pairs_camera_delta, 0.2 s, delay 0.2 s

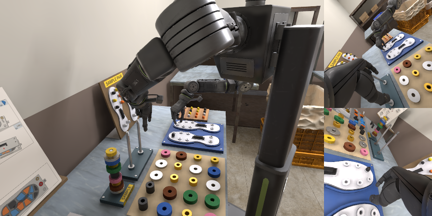R 89 74 1068, 3 92 40, -83 24 -50, 14, tips 12 20 105, 13 57 105, 6 36 61, -8 34 52, -18 33 47. L -52 56 712, 4 92 40, -14 40 -90, 38, tips 13 -5 104, 12 -73 105, 5 -36 63, -9 -33 55, -18 -33 50. Base. Camera 572, -3 -92 -40

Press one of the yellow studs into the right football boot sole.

R: position x=+53 y=-54 z=+113 rotation rx=+0.0 ry=+0.0 rz=-0.1 grip=-1 thumb thumb_x=+0 thumb_y=+0 thumb_z=+0 index index_x=+0 index_y=+0 index_z=+0 middle middle_x=+0 middle_y=+0 middle_z=+1 ring ring_x=+0 ring_y=+0 ring_z=+2 little little_x=+0 little_y=+0 little_z=+1 | L: position x=+0 y=+0 z=+0 grip=-1 thumb thumb_x=+0 thumb_y=+1 thumb_z=+0 index index_x=+0 index_y=-1 index_z=+0 middle middle_x=+0 middle_y=+0 middle_z=+0 ring ring_x=+0 ring_y=+0 ring_z=+0 little little_x=+0 little_y=+0 little_z=+0 | base forward=+0 left=+0 turn_left=+0.0
